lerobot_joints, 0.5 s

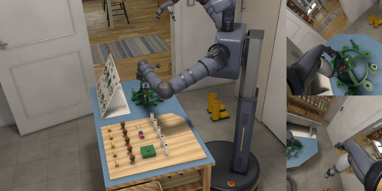R joints 125 45 -81 107 -89 97 -118, 481 -167 480, 0 0 -100, 100 0 0, 96, tips 15 -12 123, 21 106 124, 4 106 125, -13 107 122, -28 104 102. L joints 64 44 -69 97 79 -58 -13, 555 121 122, 0 0 -100, -50 87 0, 55, tips 15 -12 125, 24 -82 125, 6 -82 125, -10 -40 66, -22 -39 59. Torso joints 743. Base. Camera -154 1746 1161, 35 -77 -54, -93 -36 -8
{"right_j1.pos": 124.6, "right_j2.pos": 44.9, "right_j3.pos": -81.0, "right_j4.pos": 107.2, "right_j5.pos": -89.5, "right_j6.pos": 97.5, "right_j7.pos": -117.9, "right_grip.pos": 100, "right_thumb_x.pos": 14.9, "right_thumb_y.pos": -12.0, "right_thumb_z.pos": 123.1, "right_index_x.pos": 21.1, "right_index_y.pos": 105.6, "right_index_z.pos": 124.2, "right_middle_x.pos": 4.0, "right_middle_y.pos": 106.3, "right_middle_z.pos": 125.3, "right_ring_x.pos": -12.5, "right_ring_y.pos": 106.7, "right_ring_z.pos": 121.6, "right_little_x.pos": -28.1, "right_little_y.pos": 104.4, "right_little_z.pos": 102.2, "left_j1.pos": 63.7, "left_j2.pos": 43.9, "left_j3.pos": -68.6, "left_j4.pos": 97.3, "left_j5.pos": 79.2, "left_j6.pos": -58.2, "left_j7.pos": -12.8, "left_grip.pos": 57, "left_thumb_x.pos": 15.1, "left_thumb_y.pos": -11.9, "left_thumb_z.pos": 124.7, "left_index_x.pos": 23.6, "left_index_y.pos": -81.7, "left_index_z.pos": 125.3, "left_middle_x.pos": 6.2, "left_middle_y.pos": -81.6, "left_middle_z.pos": 125.4, "left_ring_x.pos": -9.8, "left_ring_y.pos": -40.1, "left_ring_z.pos": 66.1, "left_little_x.pos": -21.6, "left_little_y.pos": -39.3, "left_little_z.pos": 59.5, "t1.pos": 742.7, "forward.pos": 0.0, "left.pos": 0.0, "turn_left.pos": 0.0}

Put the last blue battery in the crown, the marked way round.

{"right_j1.pos": 124.5, "right_j2.pos": 44.9, "right_j3.pos": -81.0, "right_j4.pos": 107.2, "right_j5.pos": -89.5, "right_j6.pos": 97.4, "right_j7.pos": -117.8, "right_grip.pos": 100, "right_thumb_x.pos": 14.9, "right_thumb_y.pos": -12.0, "right_thumb_z.pos": 123.1, "right_index_x.pos": 21.1, "right_index_y.pos": 105.6, "right_index_z.pos": 124.3, "right_middle_x.pos": 3.9, "right_middle_y.pos": 106.3, "right_middle_z.pos": 125.3, "right_ring_x.pos": -12.6, "right_ring_y.pos": 106.7, "right_ring_z.pos": 121.6, "right_little_x.pos": -28.1, "right_little_y.pos": 104.3, "right_little_z.pos": 102.2, "left_j1.pos": 73.5, "left_j2.pos": 45.7, "left_j3.pos": -82.4, "left_j4.pos": 97.1, "left_j5.pos": 84.8, "left_j6.pos": -50.6, "left_j7.pos": -11.6, "left_grip.pos": 57, "left_thumb_x.pos": 15.1, "left_thumb_y.pos": -12.2, "left_thumb_z.pos": 124.7, "left_index_x.pos": 23.5, "left_index_y.pos": -81.9, "left_index_z.pos": 125.3, "left_middle_x.pos": 6.2, "left_middle_y.pos": -81.5, "left_middle_z.pos": 125.4, "left_ring_x.pos": -9.8, "left_ring_y.pos": -40.1, "left_ring_z.pos": 66.2, "left_little_x.pos": -21.4, "left_little_y.pos": -39.4, "left_little_z.pos": 59.5, "t1.pos": 743.4, "forward.pos": -0.2, "left.pos": 0.0, "turn_left.pos": 0.0}
